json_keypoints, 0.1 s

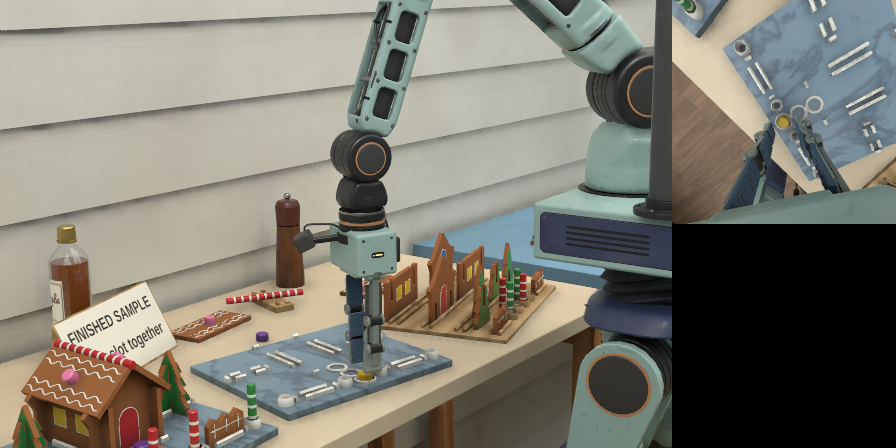R 275 326 54, 0 0 -100, 89 -46 0, 35. Base. Camera -577 1437 549, 61 -76 -22, -78 -62 -3
{"arm": {"points": [275.0, 326.1, 173.5, 250.7, 338.7, 53.4, 299.8, 313.3, 53.6]}, "base": [0.0, 0.0, 0.000]}

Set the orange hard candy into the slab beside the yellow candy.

{"arm": {"points": [280.1, 312.9, 212.5, 255.8, 325.6, 92.4, 304.8, 299.7, 92.6]}}
